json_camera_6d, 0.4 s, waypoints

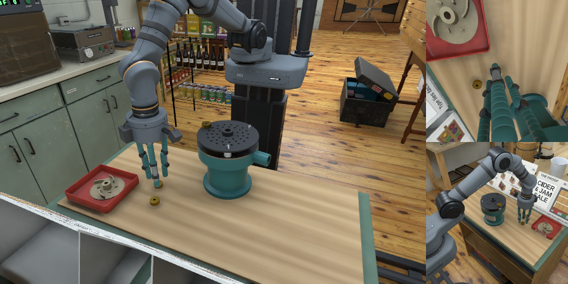R -161 97 733, 2 85 52, -18 -51 84, 37. Base. Camera 1334, -2 -85 -52
{"arm": {"position": [-0.161, 0.097, 0.733], "rotation": [-0.983, 0.111, -0.146, -0.182, -0.513, 0.839], "gripper": 0.037}, "base": [0.000, 0.000, 0.000]}

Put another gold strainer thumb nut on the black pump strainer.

{"arm": {"position": [-0.160, 0.117, 0.746], "rotation": [-0.983, 0.108, -0.148, -0.182, -0.510, 0.841], "gripper": 0.037}, "base": [0.000, 0.000, 0.000]}
